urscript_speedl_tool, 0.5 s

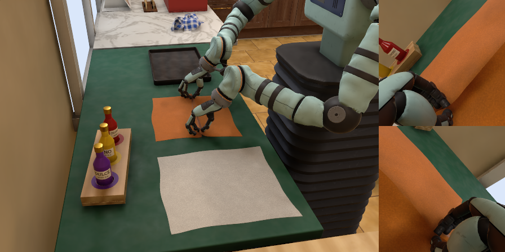R 12 594 1094, -1 100 0, -99 -1 -12, 8, tips 14 35 99, 17 47 100, 3 64 103. L 38 594 875, 0 100 0, 99 0 13, 6, tips 14 -36 99, 18 -48 101, 3 -63 103. Base. Camera 604, 0 55 83, 100 0 0

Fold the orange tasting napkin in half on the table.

speedl(in_tool([-0.001, 0.002, 0.001, 0.00, 0.00, 0.00]), a=5) # right
rq_move(255) # right
set_thumb([0.003, 0.016, -0.007]) # right
set_index([-0.001, -0.024, -0.007]) # right
set_middle([0.002, -0.026, -0.003]) # right
speedl(in_tool([0.001, -0.002, 0.001, 0.00, 0.00, 0.00]), a=5) # left
rq_move(255) # left
set_thumb([0.000, -0.017, -0.006]) # left
set_index([-0.001, 0.024, -0.007]) # left
set_middle([-0.001, 0.025, -0.003]) # left
set_base([0.000, 0.000, 0.000])
